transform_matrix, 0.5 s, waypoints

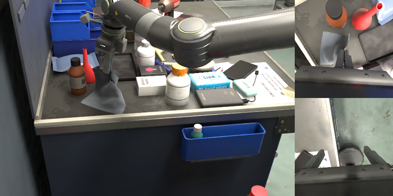R 596 65 992, 0 0 -100, 0 -100 0, 110. L 403 764 993, 9 15 -98, 88 -48 0, 2. Camera -534 794 1496, 82 -14 -55, -15 -99 3
right matrix: 1.000 0.000 -0.002 0.596 0.000 -1.000 -0.002 0.065 -0.002 0.002 -1.000 0.992; gripper: 0.110
left matrix: 0.470 0.878 0.086 0.403 0.865 -0.478 0.150 0.764 0.173 0.004 -0.985 0.993; gripper: 0.002

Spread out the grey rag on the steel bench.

right matrix: 1.000 0.000 -0.001 0.596 0.000 -1.000 -0.001 0.065 -0.001 0.001 -1.000 0.992
left matrix: 0.341 0.938 0.058 0.430 0.925 -0.346 0.158 0.755 0.169 0.000 -0.986 0.960; gripper: 0.003
